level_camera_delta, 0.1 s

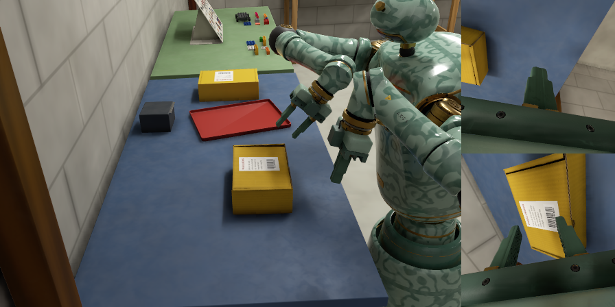R 135 595 1175, -64 77 0, 77 64 -2, 50. L 206 555 852, -26 97 -1, 2 0 -100, 0. Base. Camera 768, -2 50 87, 100 5 0

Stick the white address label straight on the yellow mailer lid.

R520475514500501496500 L500500500 B500500500
